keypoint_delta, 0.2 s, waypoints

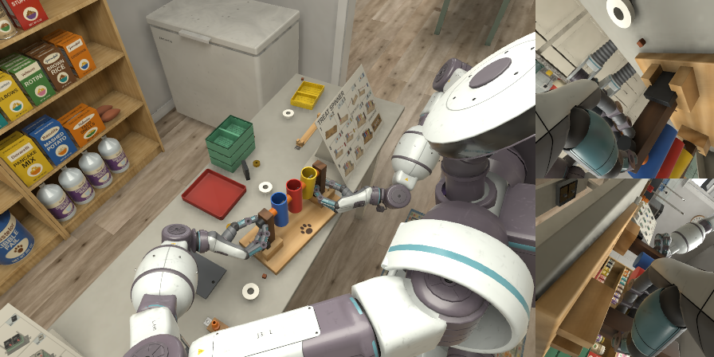R 138 1001 803, -72 1 69, -69 -3 -72, 24, tips 21 32 153, 34 76 155, 10 78 154. L -82 924 600, 70 0 72, -62 -49 60, 18, tips 22 -37 153, 34 -74 155, 9 -76 155. Base. Camera 1907, -4 76 65, 100 6 0

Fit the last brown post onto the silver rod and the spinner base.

R500499499491500490509501509t500500499i500501500m500501500 L500500500510507491492492509t502480494i498510497m499511496 B500500500
